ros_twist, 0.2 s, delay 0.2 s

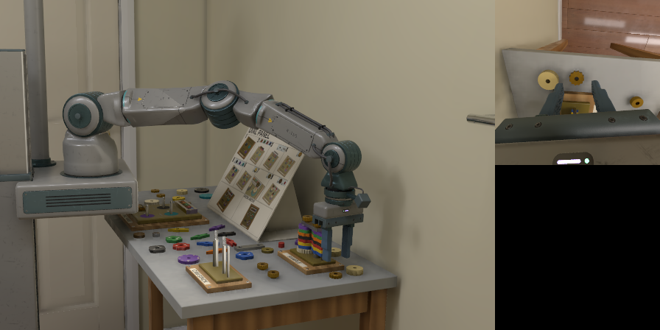R 573 -485 56, -1 1 -100, -96 -27 1, 45. Base. Camera -26 -1797 513, 28 94 -18, 96 -28 1

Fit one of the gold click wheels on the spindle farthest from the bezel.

twist: {linear: {x: -0.001, y: 0.000, z: -0.003}, angular: {x: 0.00, y: 0.00, z: 0.00}}
gripper: {position: 0.045}
cmd_vel: {linear: {x: 0.000, y: 0.000}, angular: {z: 0.00}}
